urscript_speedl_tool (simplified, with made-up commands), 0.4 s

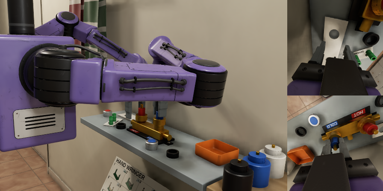R 62 247 907, 0 100 0, -44 0 90, 24. L -27 317 1110, 0 100 0, -79 0 -62, 55. Base. Camera 347, 1 21 98, 100 -3 0

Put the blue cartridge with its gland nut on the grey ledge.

right: speedl(in_tool([-0.001, 0.000, -0.007, 0.00, 0.00, 0.00]), a=5)
right: rq_move(254)
left: speedl(in_tool([0.022, 0.012, -0.018, 0.00, 0.00, 0.00]), a=5)
left: rq_move(106)
set_base([0.000, 0.000, 0.000])
